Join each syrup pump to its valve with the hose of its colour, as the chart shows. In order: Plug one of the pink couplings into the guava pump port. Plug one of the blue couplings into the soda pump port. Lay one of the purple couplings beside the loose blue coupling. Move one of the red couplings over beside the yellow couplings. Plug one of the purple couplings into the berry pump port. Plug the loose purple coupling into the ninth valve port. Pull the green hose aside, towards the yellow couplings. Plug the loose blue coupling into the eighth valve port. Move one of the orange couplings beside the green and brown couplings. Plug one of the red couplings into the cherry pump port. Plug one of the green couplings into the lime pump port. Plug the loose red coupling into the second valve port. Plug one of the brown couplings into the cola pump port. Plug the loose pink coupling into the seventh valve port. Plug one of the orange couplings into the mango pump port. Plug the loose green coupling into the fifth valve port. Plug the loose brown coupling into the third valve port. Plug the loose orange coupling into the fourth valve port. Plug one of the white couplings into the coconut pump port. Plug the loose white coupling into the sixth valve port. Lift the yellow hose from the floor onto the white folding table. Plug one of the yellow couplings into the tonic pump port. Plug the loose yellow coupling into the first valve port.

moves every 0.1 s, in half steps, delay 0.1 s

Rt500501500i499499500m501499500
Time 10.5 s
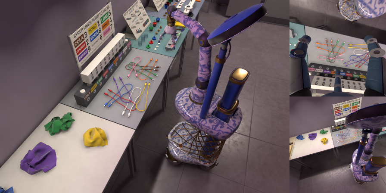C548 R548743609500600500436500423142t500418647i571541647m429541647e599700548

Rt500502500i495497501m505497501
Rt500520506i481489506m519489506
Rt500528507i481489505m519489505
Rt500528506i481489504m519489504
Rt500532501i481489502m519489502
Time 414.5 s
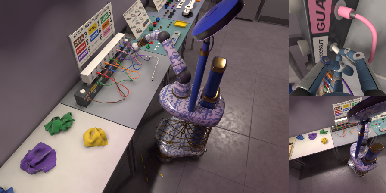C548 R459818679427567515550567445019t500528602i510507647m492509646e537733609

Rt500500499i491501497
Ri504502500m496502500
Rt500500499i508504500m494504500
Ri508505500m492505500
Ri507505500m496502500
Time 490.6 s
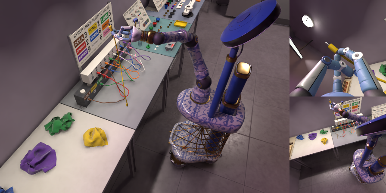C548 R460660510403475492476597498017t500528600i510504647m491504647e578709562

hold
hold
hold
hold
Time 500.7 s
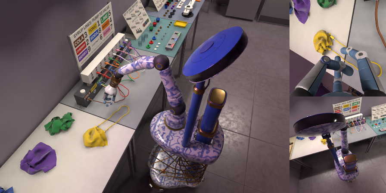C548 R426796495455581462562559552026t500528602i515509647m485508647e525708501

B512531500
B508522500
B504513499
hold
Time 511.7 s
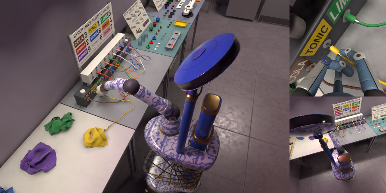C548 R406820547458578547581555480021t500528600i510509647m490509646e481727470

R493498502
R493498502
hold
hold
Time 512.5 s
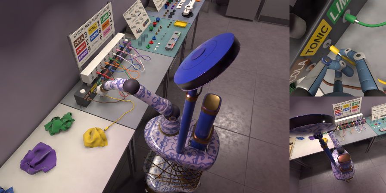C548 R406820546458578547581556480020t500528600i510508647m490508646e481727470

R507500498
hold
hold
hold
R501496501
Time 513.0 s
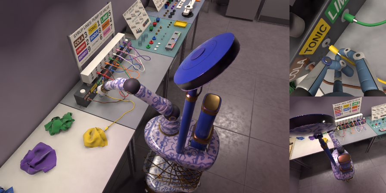C548 R407820546458578547581556480019t500528600i510506647m490507646e482726470

R502494504
hold
hold
R497500500
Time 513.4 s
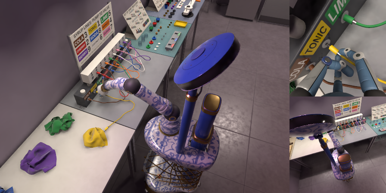C548 R407819547458578547581556480019t500528600i510506647m490507646e482725470

R493500502
R492500503
R493500504
hold
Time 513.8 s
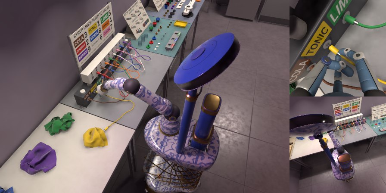C548 R406819547458578547581556480019t500528600i510506647m490507646e481726470

hold
hold
R494498500
R490498499
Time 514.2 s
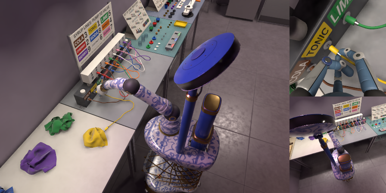C548 R406819547458578547581556480019t500528600i510506647m490507646e481727470

R487498502
R486496503
R483496506
R480496506
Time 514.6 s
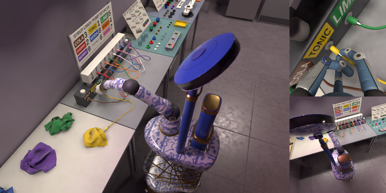C548 R404819548458578547581556480021t500528600i510509647m490509646e480728470

R478494509
R474494511
R472494509i492492496m507492496
R475496509i492491496m507491496
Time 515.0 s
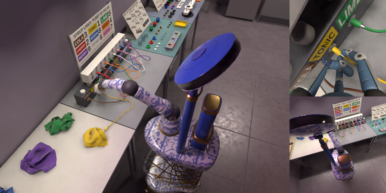C548 R401818549459578546581555480027t500528600i510515647m490516647e478730470

R479498508
R482494508
R483494506t500500501
hold
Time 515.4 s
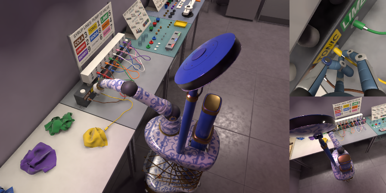C548 R400817549459579546581554479030t500528600i510517648m490518647e477731470

R485494508
R486494506
R499502501
R513510495
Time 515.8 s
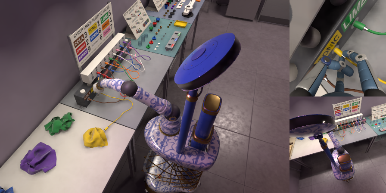C548 R400817549459579546581554479031t500528601i509518648m489519647e478730470

R520512494
R517510494t500500501i492494496m508494496
R513504495i492500497m507500497
Ri493503498
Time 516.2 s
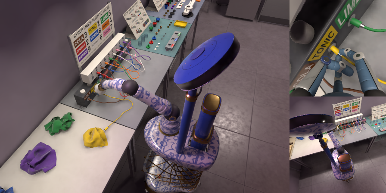C548 R402819548458578547581556480019t500528601i510506647m490507646e479729470

Rm506503498
Ri494503498
Ri504502500m496502500
Rt500500498i507504500m493504500
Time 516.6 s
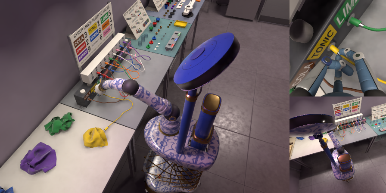C548 R403819548457577547580556480019t500528602i510506647m490508646e480728470

Ri509505500m491504500
Ri505503500m495502500
Ri500499500m500499501
R500500500m502498501
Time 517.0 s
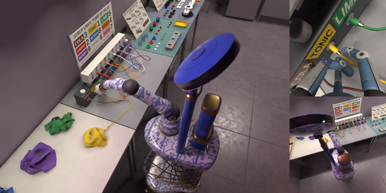C548 R403819548458578547581556480030t500528600i517511647m483511646e480728470

Rt500500501
Rt500500502m501498500
Rm501499500
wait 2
R503492497
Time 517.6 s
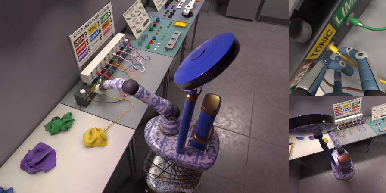C548 R403819548458578547581556480026t500528602i515509647m485509647e480728470

R507484493
R518470484
R530458473499496499500
R542450455496484499500
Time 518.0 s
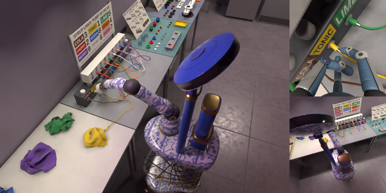C548 R406815545458578546581556481026t500528602i515509647m485509647e482725468

R547450437490472499500
R544458418483454495500
R537468401477438492500
R534478390477428492500
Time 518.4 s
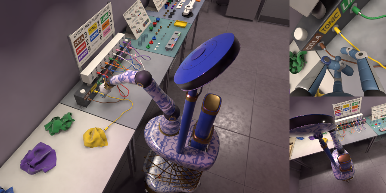C548 R415805530450582528585553497026t500528602i515509647m485509647e499712471

R535488383479424494500
R538504383480424495500
R541520385482426499500
R544532388483428501500
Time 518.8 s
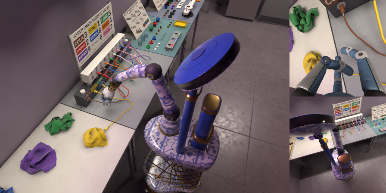C548 R422805505448585490579552534026t500528602i515509647m485509647e513706479

R546536392483432501500
R542540405484440499500
R534544420487450499500
R522546441490466499500
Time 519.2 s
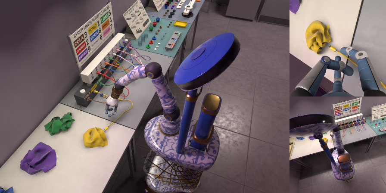C548 R431812483459583461557556560026t500528602i515509647m485509647e513706482

R510546463493480499500
R503542479497490500500
R500538489
R498526496
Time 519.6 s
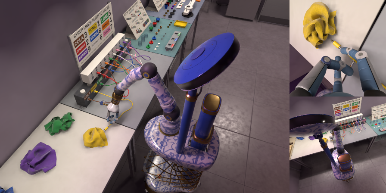C548 R433822476465581453549558565026t500528602i515509647m485509647e507710486

R499518499
hold
R500502500
hold
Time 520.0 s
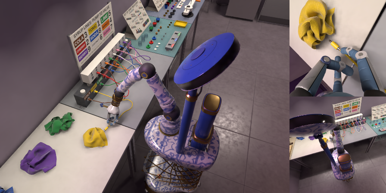C548 R433825475465581453549558565026t500528602i515509647m485509647e504712487

hold
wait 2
R497502497
R494506492
R490514488497500500500
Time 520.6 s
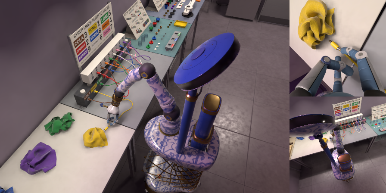C548 R433825475465581453549558565026t500528602i515509647m485509647e504712487

R491518486
R493520490500502500500
R497518492
R498514496
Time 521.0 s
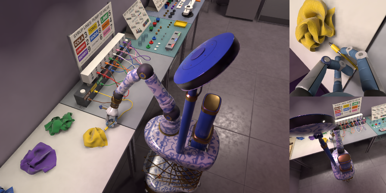C548 R431829473465581453549559564026t500528602i515509647m485509647e501714488

R499508499
hold
R499504499i500502500
Rm499502501
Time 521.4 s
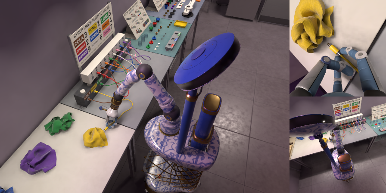C548 R431830472464581453549559564025t500528602i515508646m485508646e500715489

Ri501504501m499503501
Ri492497500m508497500
Ri487494495m514494494
Ri488495495m512495494
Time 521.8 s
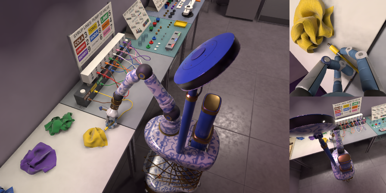C548 R430831472464581453549559564023t500528602i513507646m487507646e500715489

Ri492499496m509498495
Ri492501497m509500497
hold
Rt500500499
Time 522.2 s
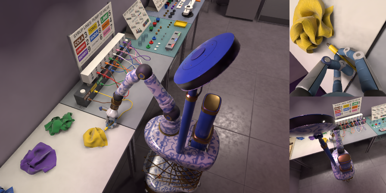C548 R430831472464581453549559564018t500528602i510505645m490504646e500715489

hold
hold
hold
R501490501
R500478503
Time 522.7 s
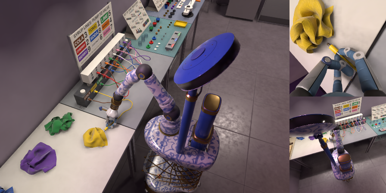C548 R430831472464581453549559564018t500528601i510505646m490505646e500715489

R499464510499506499500
R499454521496514496500
R499446540490524493500
R496442560486532492500
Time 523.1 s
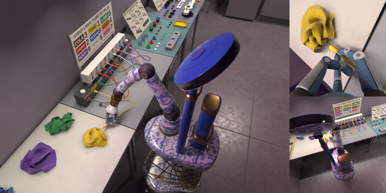C548 R430821477462580454557559557018t500528601i510505646m490505646e505711486

R494442579479542494500
R492446594474552495500
R491450604467558500500
R490450605466560504500
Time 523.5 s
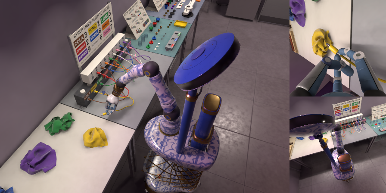C548 R429811493451575456572564528018t500528601i510505646m490505646e510709488

R490450605466560510500
R491450606468560511500
R491452604471560511500
R491452604472560509500
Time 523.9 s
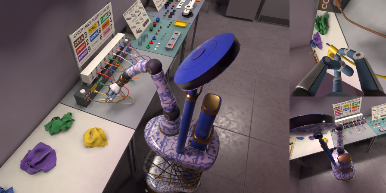C548 R426799518427560467568569474018t500528601i510505646m490505646e515709494

R488452601473556505500
R484454597473548500500
R478460589476536491500
R472468577478522485500
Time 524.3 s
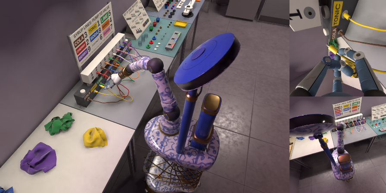C548 R423790537418555482554562443018t500528601i510505646m490505646e516709495

R464478562481508482500
R462486547482498481500
R466494531488494483500
R472500518492492488500
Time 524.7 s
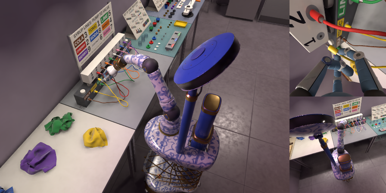C548 R416786549426563477559546433018t500528601i510505646m490505646e509715502

R482502508497494492500
R489502503
R494498500500500500500
hold
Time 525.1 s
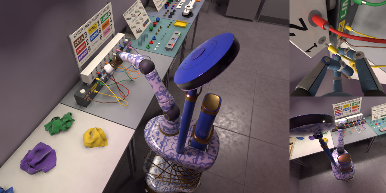C548 R413786551430566473564541435018t500528601i510505646m490505646e504720505

hold
hold
hold
hold
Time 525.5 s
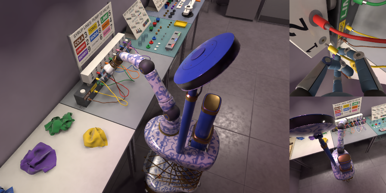C548 R413786551430566473563541434018t500528601i510505646m490505646e504720506

hold
R499500501499498499500
R493500504497496494500
R488498508495492487500
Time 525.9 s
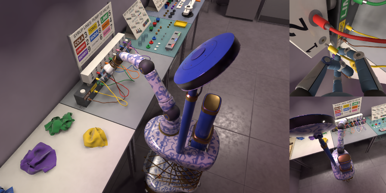C548 R412786551431567472565539435018t500528601i510505646m490505646e503721507

R486498506494490486500
R489500506494492489500
hold
R499498501
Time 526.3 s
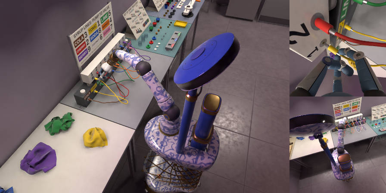C548 R410786552438571466571532437018t500528601i510505646m490505646e499727510

hold
hold
hold
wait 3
R500500500501500499500
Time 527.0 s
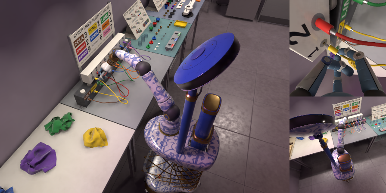C548 R410786552438571466571532437018t500528601i510505646m490505646e498727510

R499502499
hold
R497500500
R494498503
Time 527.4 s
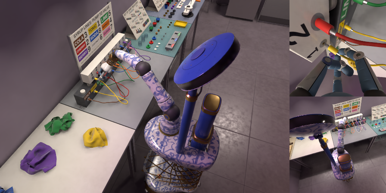C548 R410786552439571466571532437018t500528601i510505646m490505646e498727510

R492500503
R490500505
R490498505
hold
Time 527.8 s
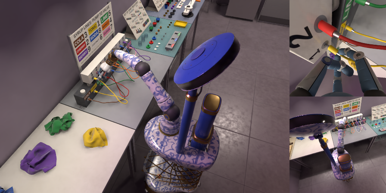C548 R408786553439571466571532437018t500528601i510505646m490505646e497729511

hold
hold
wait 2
R497500500
hold
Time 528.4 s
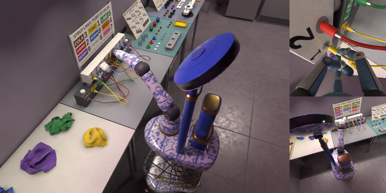C548 R408786553439571466571532437018t500528601i511506646m490506646e497729511

hold
hold
hold
hold
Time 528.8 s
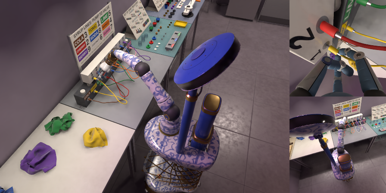C548 R408786553439571466571532437019t500528601i511506646m491506646e497730511

R497496503
R495494506
R490496507
R488496508
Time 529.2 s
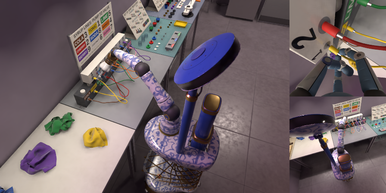C548 R407785553439571466571531437020t500528601i511508646m491508646e496731512

R485498508
R482498511
R479498511
R475496512
